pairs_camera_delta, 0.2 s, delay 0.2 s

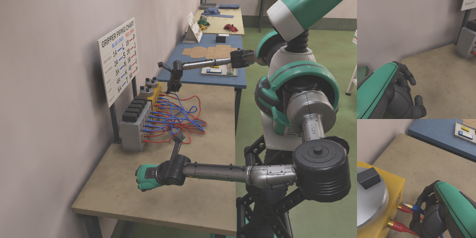R -65 -147 1607, -36 86 37, 21 -31 93, 0, tips 17 35 105, 19 57 108, 7 45 63, -10 43 56, -22 42 51. L -81 201 889, 10 48 87, 98 11 -17, 13, tips 18 -28 106, 17 -67 108, 6 -43 74, -10 -40 66, -22 -39 60. Base. Camera 818, 0 -85 -53

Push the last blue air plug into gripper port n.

R: position x=-5 y=-4 z=+0 rotation rx=-0.5 ry=+0.0 rz=+0.1 grip=-1 thumb thumb_x=+2 thumb_y=+20 thumb_z=-12 index index_x=+5 index_y=-21 index_z=-16 middle middle_x=+0 middle_y=+0 middle_z=+0 ring ring_x=+0 ring_y=+0 ring_z=+0 little little_x=+0 little_y=+0 little_z=+0 | L: position x=+0 y=+0 z=+0 grip=+1 thumb thumb_x=+0 thumb_y=+0 thumb_z=+0 index index_x=+0 index_y=+0 index_z=+0 middle middle_x=+0 middle_y=+0 middle_z=+0 ring ring_x=+0 ring_y=+0 ring_z=+0 little little_x=+0 little_y=+0 little_z=+0 | base forward=+0 left=+0 turn_left=+0.0
